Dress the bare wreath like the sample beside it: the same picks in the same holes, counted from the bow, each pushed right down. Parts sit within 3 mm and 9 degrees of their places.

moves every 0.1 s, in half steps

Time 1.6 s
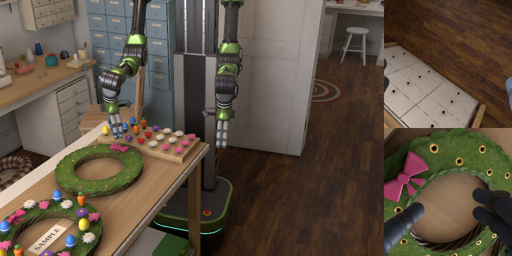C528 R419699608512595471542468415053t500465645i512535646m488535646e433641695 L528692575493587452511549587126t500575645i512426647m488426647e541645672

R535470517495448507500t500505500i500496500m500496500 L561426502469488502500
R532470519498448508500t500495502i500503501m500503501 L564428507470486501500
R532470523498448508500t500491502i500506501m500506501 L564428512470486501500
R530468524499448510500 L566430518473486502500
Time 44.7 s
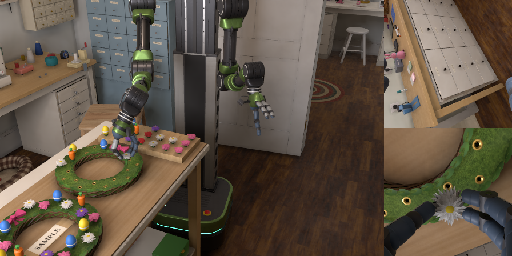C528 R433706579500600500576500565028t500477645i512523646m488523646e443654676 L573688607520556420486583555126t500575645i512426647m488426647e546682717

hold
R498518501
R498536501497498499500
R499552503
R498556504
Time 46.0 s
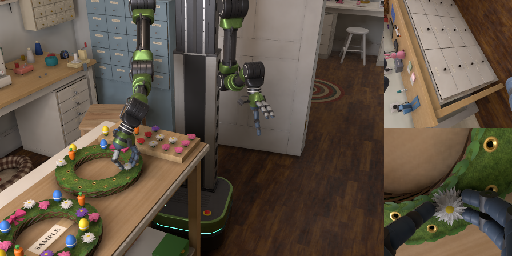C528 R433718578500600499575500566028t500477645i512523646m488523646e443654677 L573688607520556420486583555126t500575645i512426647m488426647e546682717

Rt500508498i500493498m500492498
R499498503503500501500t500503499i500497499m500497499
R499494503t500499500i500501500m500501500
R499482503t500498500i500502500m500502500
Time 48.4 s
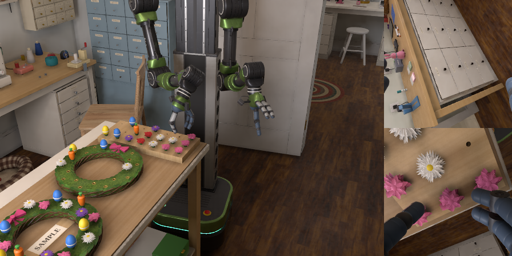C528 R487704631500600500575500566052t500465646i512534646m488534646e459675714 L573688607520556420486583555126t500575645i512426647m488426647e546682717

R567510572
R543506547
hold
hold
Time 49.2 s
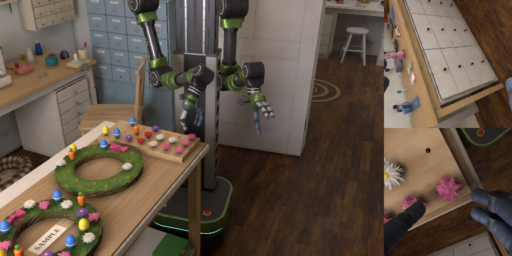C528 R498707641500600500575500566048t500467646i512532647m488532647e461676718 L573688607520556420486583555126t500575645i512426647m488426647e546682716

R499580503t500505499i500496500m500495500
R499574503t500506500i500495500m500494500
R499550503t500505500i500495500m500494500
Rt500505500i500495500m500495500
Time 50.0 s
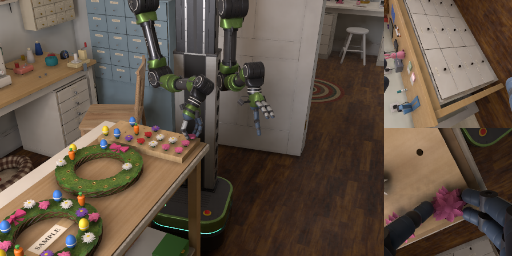C528 R499718642500600501575500566031t500475646i512523647m488523647e459677720 L573688607520556420486583555126t500575645i512426647m488426647e546682716

R499476503t500510497i500494498m500493498
R498462501t500515496i500491497m500490497
R498452501
R497444502i500489497m500488497
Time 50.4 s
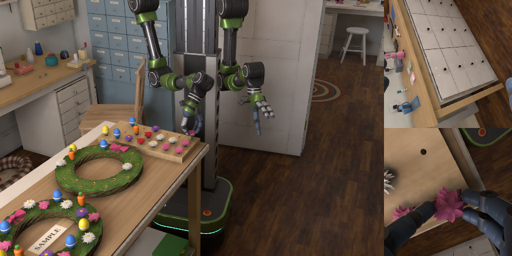C528 R498713641500600500575500566028t500478645i512523647m488522647e459677719 L573688607520556420486583555126t500575645i512426647m488426647e546682716

R483432498t500513496
R461422492500498500500
R427422482500496500500
R396428475500494500500
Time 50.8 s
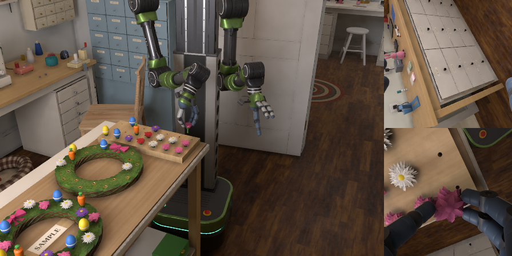C528 R494703640500600500575500567028t500478645i512523647m488522647e459676718 L574688607520556420486583555126t500575645i512426647m488426647e546682716

R371444468500494500500
R357458464500494500500
R350474464498494501500
R347486463498494501500
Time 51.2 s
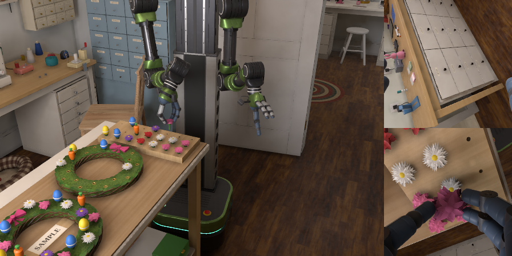C528 R471696634501600501572499569028t500478645i512523647m488522647e453677717 L573688607520556420486583555126t500575645i512426647m488426647e546682716

R347492463498494501500
R349496462498494501500
R347498463498494501500
R346500461498494501500
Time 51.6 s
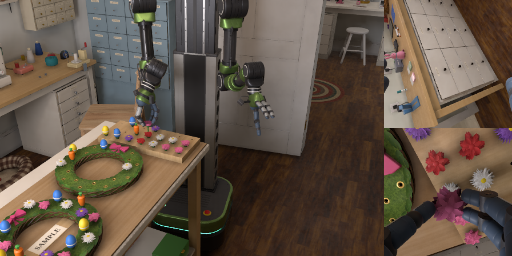C528 R447695628501600500570499572028t500478645i512523647m488522647e446678717 L573688607520556420486583555126t500575645i512426647m488426647e546682717

R346500461499494503500
R346498461499494503500
R346498461498494501500
R346498461498494501500
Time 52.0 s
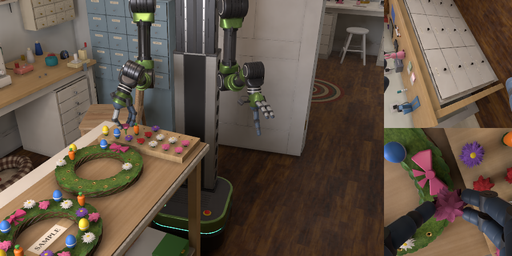C528 R424695622500600500567499574028t500478645i512523647m488522647e440677713 L573688607520556420486583555126t500575645i512426647m488426647e546682717

R347500463498494501500
R349500462500494500500
R349504462500494500500
R354504462498494501500
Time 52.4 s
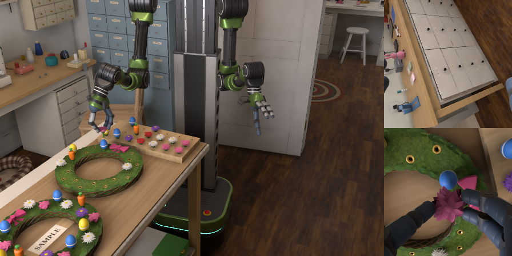C528 R400696616501600501565499576028t500478645i512523647m488522647e432674707 L573688607520556420486583555126t500575645i512426647m488426647e546682717

R371508468498494501500
R397508476
R432506486
hold
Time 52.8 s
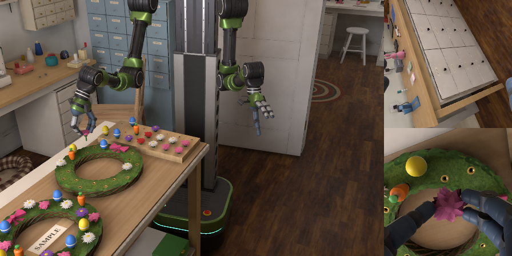C528 R385697612501600501563499578028t500478645i512523647m488522647e425671702 L573688607520556420486583555126t500575645i512426647m488426647e546682717

hold
hold
hold
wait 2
R503524501498498501500
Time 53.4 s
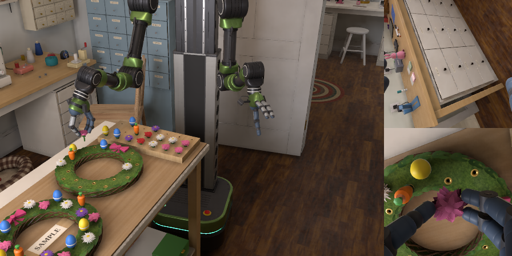C528 R384697612500600500563500578028t500478645i512523647m488522647e424670701 L573688607520556420486583555126t500575645i512426647m488426647e546682717

R503550501
R503574501
R503582501
R501578502
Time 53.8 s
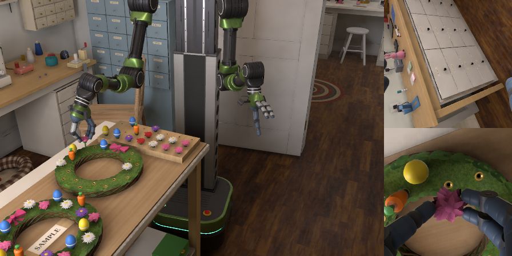C528 R384705612500600500562500578028t500478645i512523647m488522647e425672704 L573688607520556420486583555126t500575645i512426647m488426647e546682717

R501570502
R501558502
R500546504
R500530504
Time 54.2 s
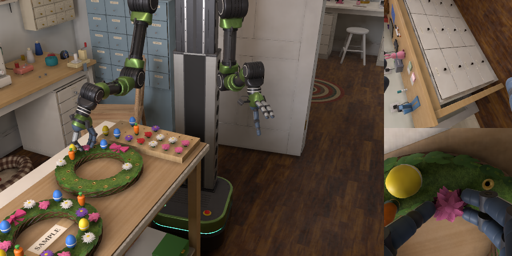C528 R384716612500600500562500578028t500478645i512523647m488522647e426673705 L573688607520556420486583555126t500575645i512426647m488426647e546682717

hold
hold
R501504502
hold
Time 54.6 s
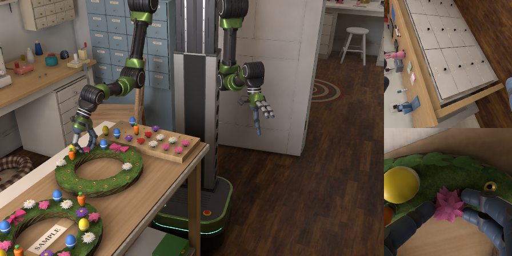C528 R384718612500600499562501578028t500478645i512523647m488522647e426673706 L573688607520556420486583555126t500575645i512426647m488426647e546682717

hold
R501500502t500509497i500492498m500491497
R501496502502500499500t500503499i500497499m500497499
R501484502t500499500i500501500m500501500
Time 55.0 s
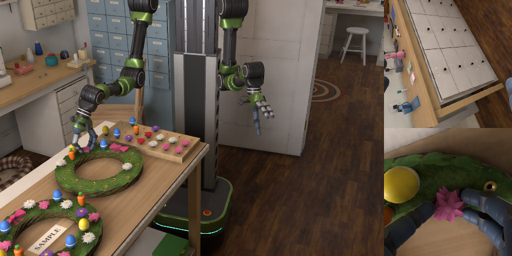C528 R384718612500600500562500578029t500476645i512523647m488523647e426673706 L573688607520556420486583555126t500575645i512426647m488426647e546682717

R501470502t500498500i500502500m500502500
R501452502t500497500i500503500m500503500
R503440505t500496500i500504500m500504500
R511438519t500493500i500507500m500507500
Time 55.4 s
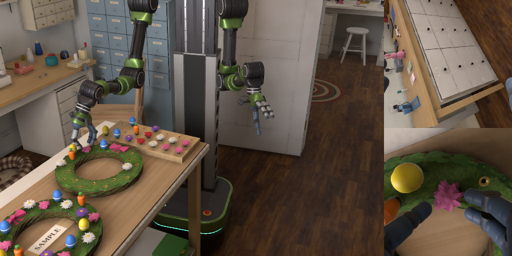C528 R384711612500600500562500578037t500473645i512527647m488526647e426672705 L573688607520556420486583555126t500575645i512426647m488426647e546682717

R522440538t500495500i500505500
R540450565
R556458590
R569468608
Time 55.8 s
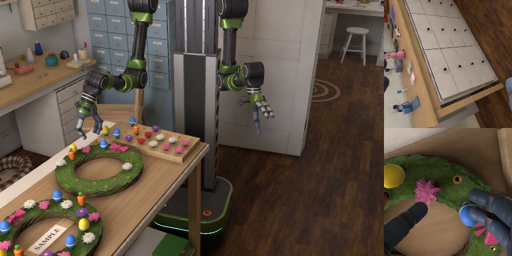C528 R390703621500600500562500578046t500468645i512531647m488531647e428675710 L573688607520556420486583555126t500575645i512426647m488426647e546682717

R575476618
R577486622
R578492624
R578498624
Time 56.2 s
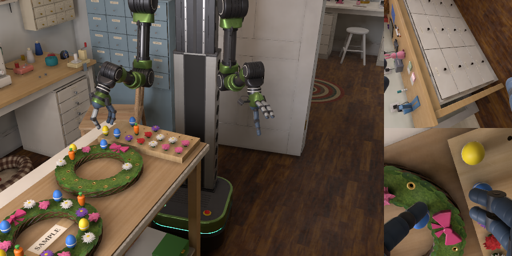C528 R402701639500600500562500578046t500468645i512531647m488531647e435680727 L573688607520556420486583555126t500575645i512426647m488426647e546682717

R578500624
R578500624
R578502624
R578504624
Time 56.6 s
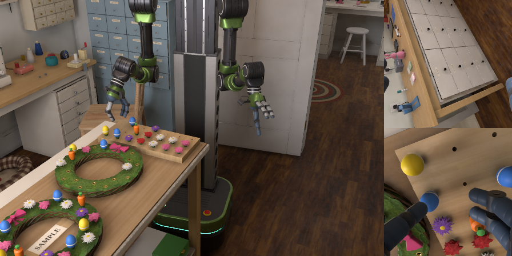C528 R413701656500600500562500578046t500468645i512531647m488531647e441682746 L573688607520556420486583555126t500575645i512426647m488426647e546682716

R573506619
R561508603
R549508582
R533506553
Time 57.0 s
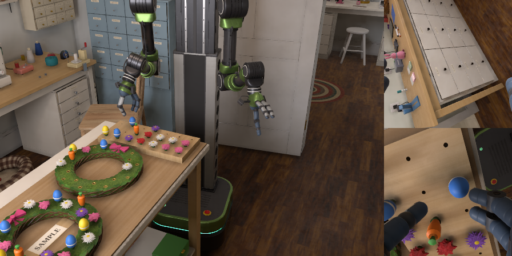C528 R425703673500600500562500578046t500468645i512531647m488531647e442679765 L573688607520556420486583555126t500575645i512426647m488426647e546682716

hold
hold
hold
hold
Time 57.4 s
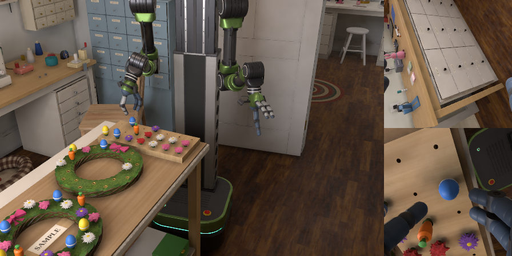C528 R426703675500600500562500578046t500468645i512531647m488531647e442678769 L573688607520556420486583555126t500575645i512426647m488426647e546682716

R499500503
R499506503t500504500i500495500m500495500
R499532503t500505500m500494500
R500562504t500505500i500494500m500494499
R499576503t500505500i500494500m500494500
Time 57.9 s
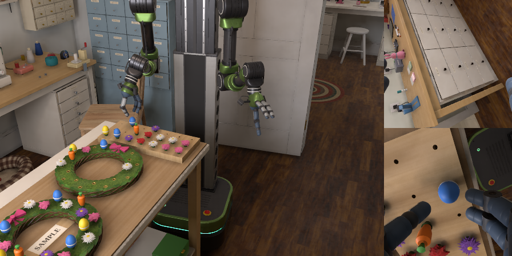C528 R426705675500600500562500578038t500472645i512527647m488527647e442678771 L573688607520556420486583555126t500575645i512426647m488426647e546682716

R501574502498500501500t500505500i500495500m500494500
R501552502t500505500i500494500m500495500
Rt500505500i500494500m500494500
Rt500505500i500494500m500494500
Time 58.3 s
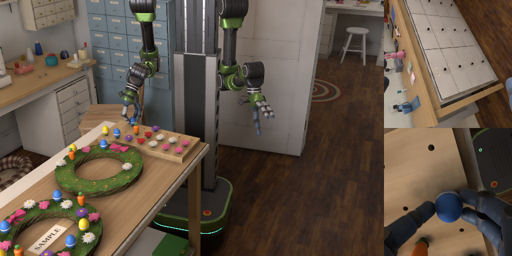C528 R426716675500600500562500578026t500478645i512521647m488521647e442677774 L573688607520556420486583555126t500575645i512426647m488426647e546682716

R499502503t500501500i500499500m500499500
R499496503t500505498i500496498m500496498
R499490503t500510496i500492497m500492497
R499476503t500514495i500490496m500490496
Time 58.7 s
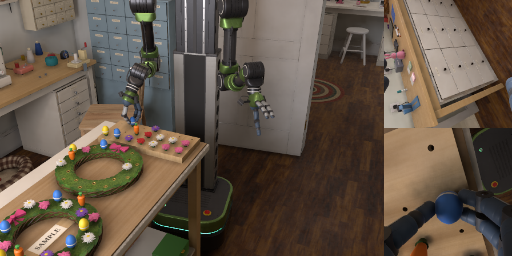C528 R426716675500600500562500578023t500479645i512519647m488519647e442677774 L573688607520556420486583555126t500575645i512426647m488426647e546682716

R501462502
R501452502i500490497m500490497
R502444499
R503432489500498500500
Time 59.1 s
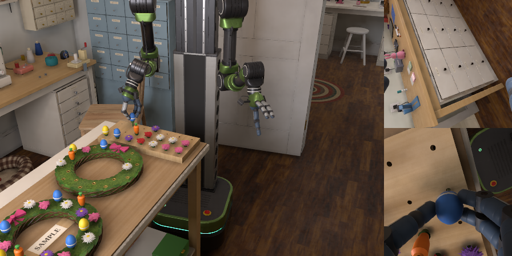C528 R426711676500600500562500578022t500480645i512519646m488519646e442677772 L573688607520556420486583555126t500575645i512426647m488426647e546682716

R506420474500496500500
R511416443500492500500
R517422409502490499500
R524444380500488500500
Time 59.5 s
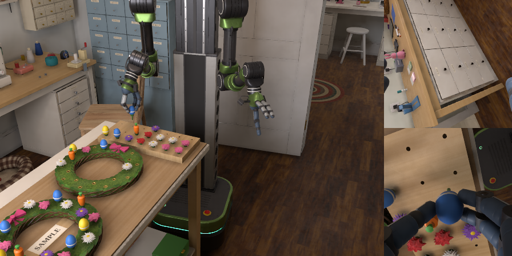C528 R427698668500600500560501580022t500480645i512519647m488519647e441680760 L573688607520556420486583555126t500575645i512426647m488426647e546682716

R528466364500488500500
R530484356500488500500
R529492354500488500500
R531494353500488500500
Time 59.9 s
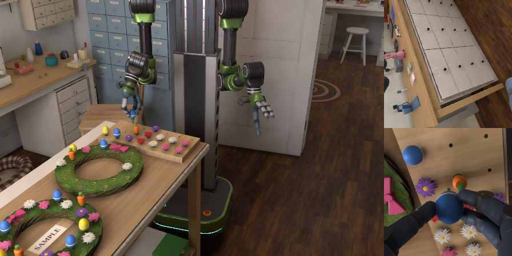C528 R431694647500600501555500584022t500480645i512519647m488519647e440681736 L573688607520556420486583555126t500575645i512426647m488426647e546682716

R531496353500488500500
R530498351498488501500
R528500352497488499500
R528504352497488499500
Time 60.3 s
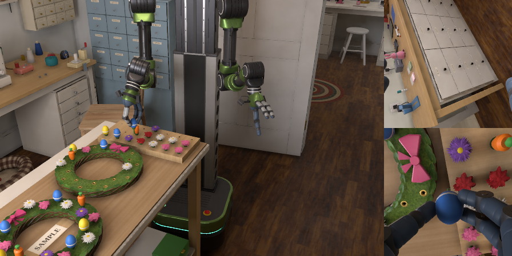C528 R435694626499600501550499587022t500480645i512519647m488519647e442677715 L573688607520556420486583555126t500575645i512426647m488426647e546682717

R529510354497488499500
R529520357497488499500
R527528362497488499500
R523536383497490499500
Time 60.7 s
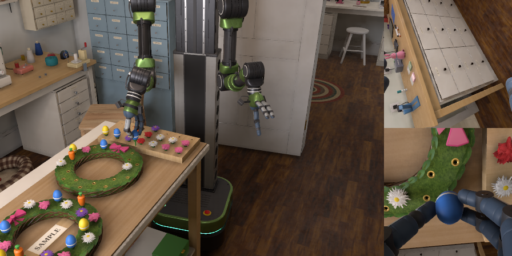C528 R439696603500600501544499590022t500480645i512519647m488519647e443670697 L573688607520556420486583555126t500575645i512426647m488426647e546682717

R518536411497492499500
R510528446
hold
hold
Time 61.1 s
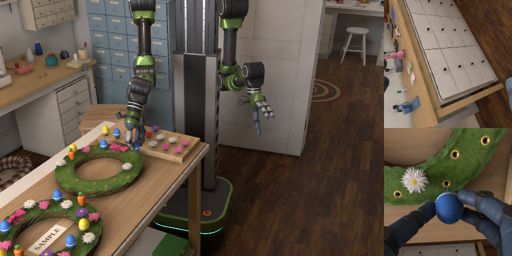C528 R442701589500600501540500591022t500480645i512519647m488519647e444665689 L573688607520556420486583555126t500575645i512426647m488426647e546682717

R500502500
hold
hold
R499528503
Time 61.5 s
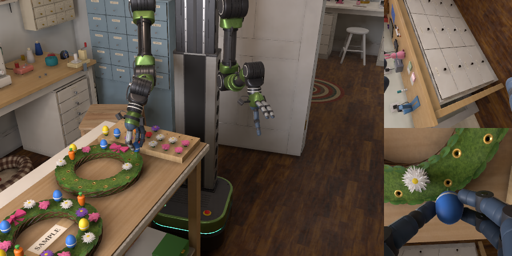C528 R442701589500600500540500592022t500480645i512519647m488519647e444665689 L573688607520556420486583555126t500575645i512426647m488426647e546682717

R499552503
R499568503
R499566503500500500500
R499556503
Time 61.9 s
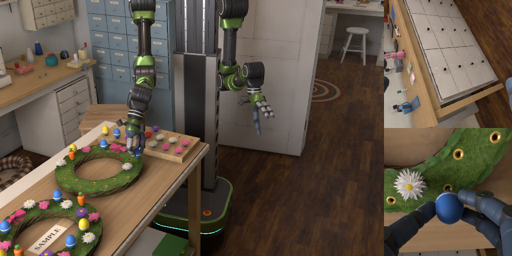C528 R442710588500600500540500591022t500480645i512519647m488519647e444666690 L573688607520556420486583555126t500575645i512426647m488426647e546682717

R499546503
R499530503
hold
hold
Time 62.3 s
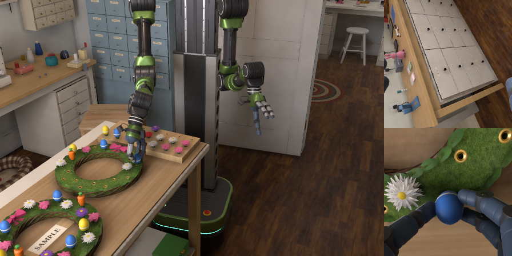C528 R442715588500600500540500592022t500480645i512519647m488519647e444666691 L573688607520556420486583555126t500575645i512426647m488426647e546682717

hold
hold
R499502503t500509497i500492497m500492497
R499498503t500503499i500497499m500497499
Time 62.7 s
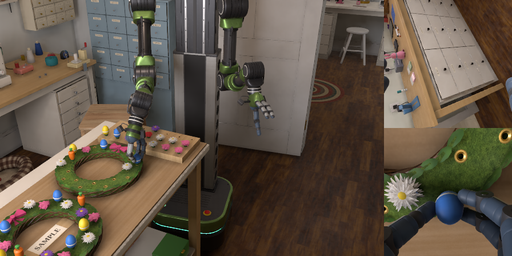C528 R442715588500600500540500592022t500480645i512519646m488519647e444666691 L573688607520556420486583555126t500575645i512426647m488426647e546682717

R499486503t500499500i500501500m500501500
R499470503t500498500i500502500m500502500
R499452503t500497500i500503500m500503500
R499438505t500496500i500504500m500504500
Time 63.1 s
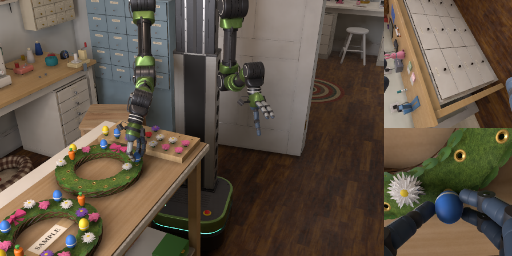C528 R442713588500600500540500591027t500477645i512521647m488521647e444666691 L573688607520556420486583555126t500575645i512426647m488426647e546682717

R497432518500504500500t500488500i500512500m500512500
R494432538502510499500i500512500m500512500
R488438571502516499500
R483446599500522500500
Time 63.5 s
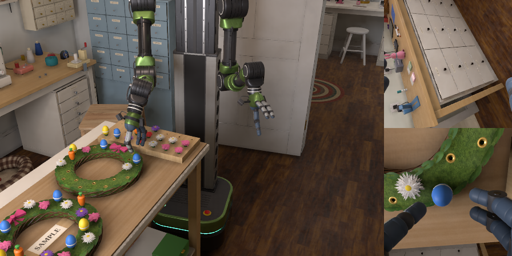C528 R442704591500600500543500590048t500467645i512532647m488532647e444667692 L573688607520556420486583555126t500575645i512426647m488426647e546682717

R478458623500524500500
R478468635500526500500t500499500
R476480643502526499500
R477488645502526499500
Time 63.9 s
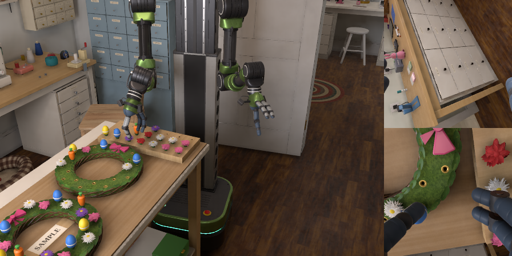C528 R439697612500600499555500583052t500465645i512534647m488534647e443674706 L573688607520556420486583555126t500575645i512426647m488426647e546682717

R475494646502526499500
R475498646502526499500
R475500646503526501500
R475502646503526501500
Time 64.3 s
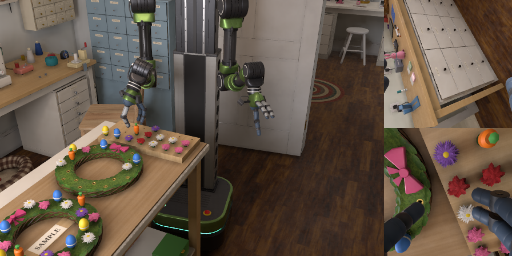C528 R435696634501600499566500575052t500465645i512534647m488534647e442680724 L573688607520556420486583555126t500575645i512426647m488426647e546682717

R476506643503526501500
R477508637500526500500
R481510619500522500500
R483508595500516500500
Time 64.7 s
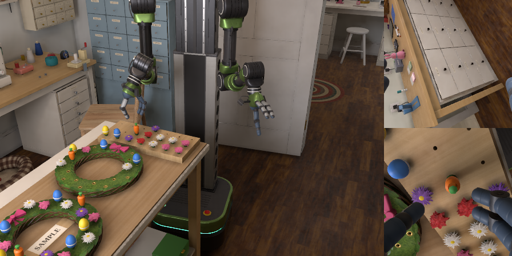C528 R432697655501600499576500565052t500465645i512534647m488534647e440682743 L573688607520556420486583555126t500575645i512426647m488426647e546682716

R489506562503510501500
hold
hold
hold
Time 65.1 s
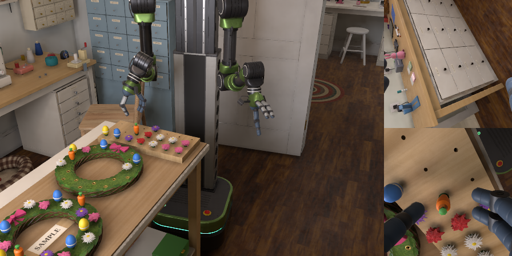C528 R431698662500600500578500562052t500465645i512534647m488534647e440682749 L573688607520556420486583555126t500575645i512426647m488426647e546682716

R499500503500500500500
hold
hold
B500500501
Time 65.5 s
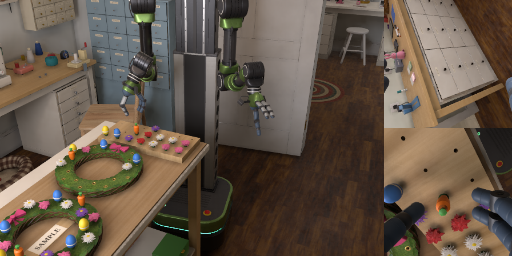C528 R431698662500600500578500562052t500465645i512534647m488534647e440681750 L573688607520556420486583555126t500575645i512426647m488426647e546682716

B500499507
B499496520
B498493535
B497491548
